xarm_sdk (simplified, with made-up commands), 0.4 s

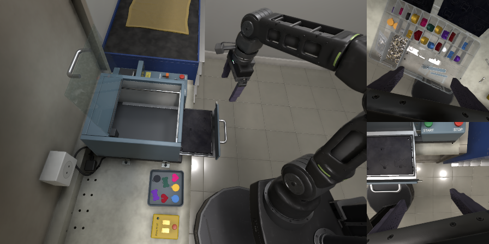R 183 -569 132, 0 1 -100, -2 -100 -1, 103. L 550 198 137, 0 0 -100, 0 -100 0, 110. Camera 482 -151 715, -15 -44 -89, -98 17 8
right.set_servo_cartesian([183.1, -569.3, 132.0, -179.6, 0.1, -0.9])
right.set_gripper_position(796)
left.set_servo_cartesian([549.5, 198.1, 137.1, -179.9, 0.1, 0.0])
left.set_gripper_position(850)

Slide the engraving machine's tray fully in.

right.set_servo_cartesian([154.4, -497.2, 92.4, -176.0, -0.7, -7.5])
right.set_gripper_position(348)
left.set_servo_cartesian([549.2, 198.5, 137.1, -180.0, 0.0, 0.0])
